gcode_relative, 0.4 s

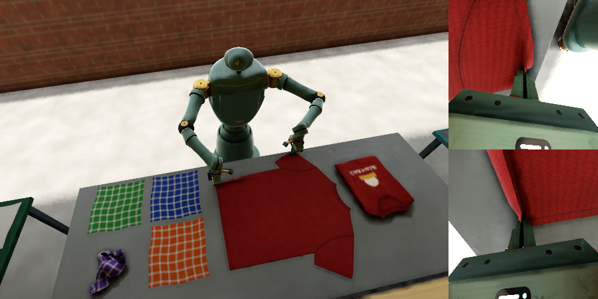R 648 -262 819, 0 -2 -100, 100 1 0, 4. L 537 256 822, 0 0 -100, -100 0 0, 4. Base. Camera 1296 -301 1955, -61 9 -78, 20 98 -4

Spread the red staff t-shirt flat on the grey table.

T1 G91 G1 X-39.1 Y0.2 Z1.0 A0.0 B0.0 C0.0 S1.9
T2 G91 G1 X-39.2 Y-0.3 Z1.8 A0.0 B0.3 C0.0 S1.1
